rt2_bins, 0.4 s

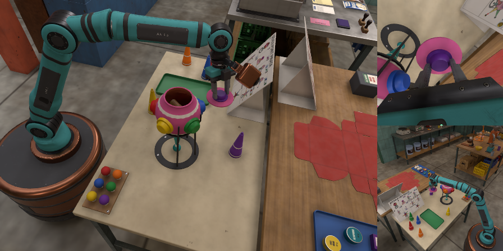R 841 -372 257, 7 -25 -96, 99 17 3, 47. Base. Camera 441 -1003 928, 25 59 -77, 94 -33 6

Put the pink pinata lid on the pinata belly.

0 97 116 195 128 129 145 169 128 128 128
